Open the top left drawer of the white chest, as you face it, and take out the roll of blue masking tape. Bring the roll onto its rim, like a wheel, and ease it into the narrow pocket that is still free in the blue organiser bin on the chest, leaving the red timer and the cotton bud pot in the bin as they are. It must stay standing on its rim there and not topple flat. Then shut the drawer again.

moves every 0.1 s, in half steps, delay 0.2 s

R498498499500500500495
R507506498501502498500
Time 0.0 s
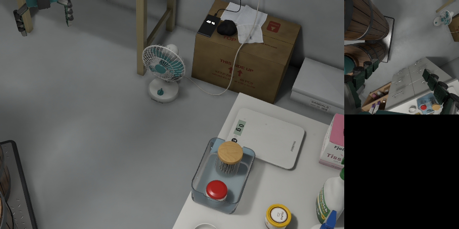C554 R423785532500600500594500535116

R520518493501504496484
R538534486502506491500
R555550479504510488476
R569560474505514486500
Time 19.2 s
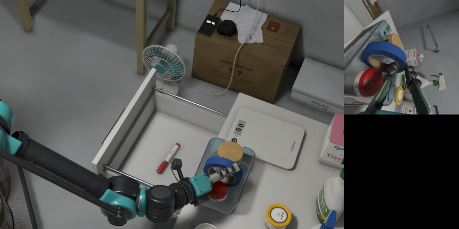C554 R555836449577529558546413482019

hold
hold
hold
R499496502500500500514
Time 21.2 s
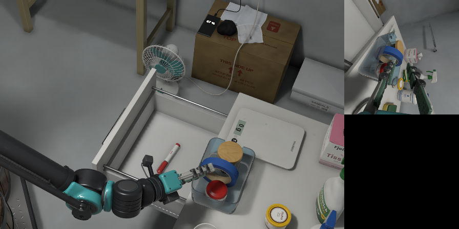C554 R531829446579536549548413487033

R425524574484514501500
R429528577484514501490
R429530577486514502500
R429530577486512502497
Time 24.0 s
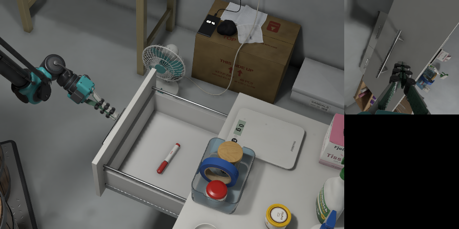C554 R466882529579550464555417506000

hold
hold
R498498499
hold
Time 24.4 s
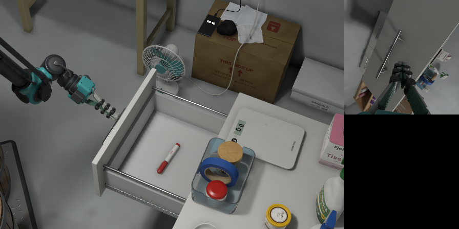C554 R467882529579550464555417506000

hold
R512498494
R527498487
R537498483
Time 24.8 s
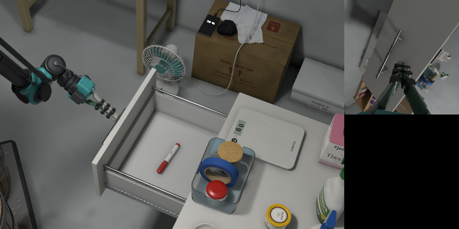C554 R468882528579550464555417506000

R541498481
R556498474
R579498464
R595498456
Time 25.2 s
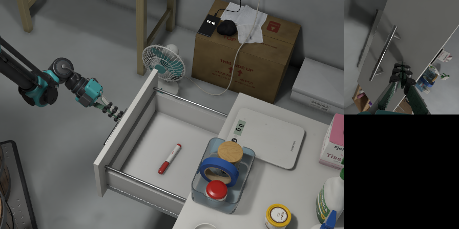C554 R475882525579550464556417506000

R602498453
R604498453
R604498453
R603498452
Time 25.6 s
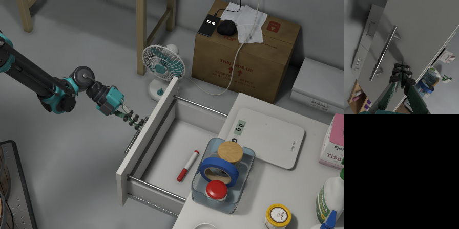C554 R494882516579550464556417506000

R603498452
R604498453
R604498453
R603498452
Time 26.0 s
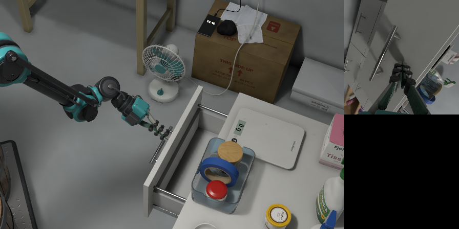C554 R515882507579550465556417506000

R599498454
R587498460
R569498467
R548498476
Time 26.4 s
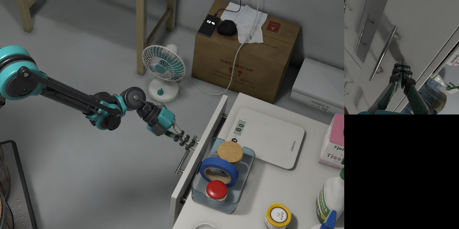C554 R538882497579550464556417506000

R535498483
R528498486
R524498488
R513496492
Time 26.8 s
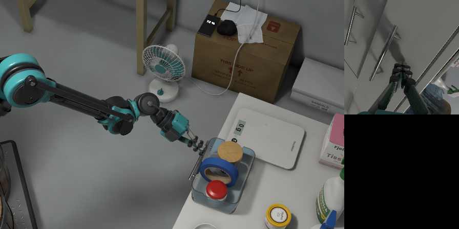C554 R546882493579550464556417506000

hold
hold
R486496505
R468492513498500499527
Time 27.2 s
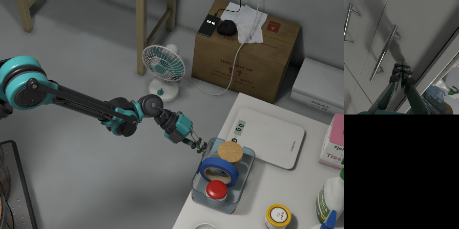C554 R548882492579550464556417506000

R445480524
R430468531500500500540
R429458532500500500540
R436452530500500500540
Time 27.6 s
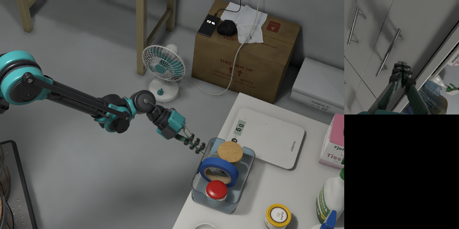C554 R538879496579550464555417506008

R449460522500500500540
R468474513500500500540
R484486505500500500527
R494494501
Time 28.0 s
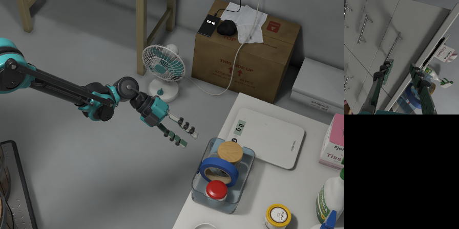C554 R527872501579550464555417506063

hold
hold
hold
hold
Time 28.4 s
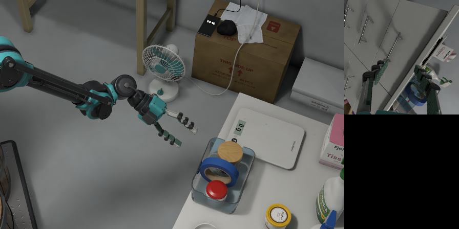C554 R527871502579550464555417506075

hold
hold
hold
hold
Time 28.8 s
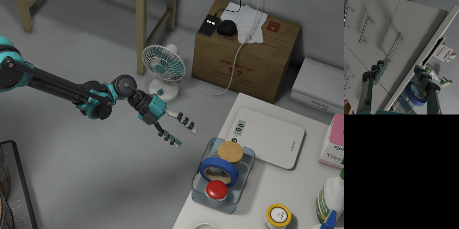C554 R527871502579550464555417506075

hold
hold
hold
hold
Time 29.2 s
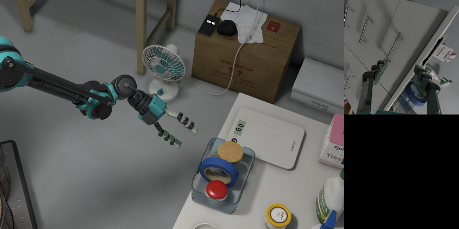C554 R527871501579550464555417506075

hold
hold
hold
hold
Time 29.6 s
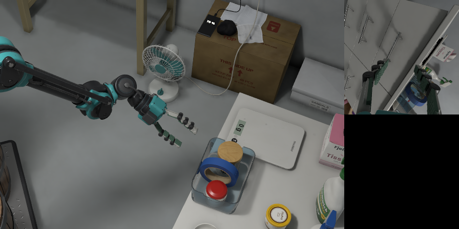C554 R527871501579550464555417506075

done
